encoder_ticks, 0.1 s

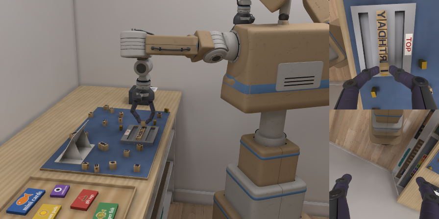R joints 148 -13 -118 75 -63 64 90, 347 -12 351, 0 0 -100, 0 100 0, 126, tips 0 -74 146, 0 74 147. L joints 44 97 -56 125 -76 -4 5, 210 496 66, 0 0 -100, 43 90 0, 15, tips 0 16 146, 0 -15 146. Torso joints 492. Base. Camera -1132 834 629, 89 -29 -35, -30 -95 2
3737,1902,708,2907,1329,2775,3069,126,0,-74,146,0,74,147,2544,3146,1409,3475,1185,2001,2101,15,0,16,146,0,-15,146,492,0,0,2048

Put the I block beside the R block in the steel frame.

3737,1902,708,2907,1329,2775,3069,126,0,-74,146,0,74,147,2538,3143,1401,3472,1196,1993,2099,0,0,9,143,0,-1,141,492,0,0,2048
